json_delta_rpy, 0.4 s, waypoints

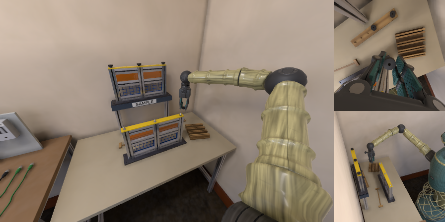R 734 -567 266, 1 0 -100, -80 -61 -1, 29. Base. Head -31 30. Camera 128 -48 679, 74 -44 -50, -51 -86 0

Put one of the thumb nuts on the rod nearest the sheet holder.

{"arm": {"position": {"x": -53.5, "y": 65.4, "z": 39.2}, "rotation": {"roll": 0.2, "pitch": 0.3, "yaw": 14.9}, "grip": 0.17}, "base": {"forward": 0.0, "left": 0.1, "turn_left": 0.0}}
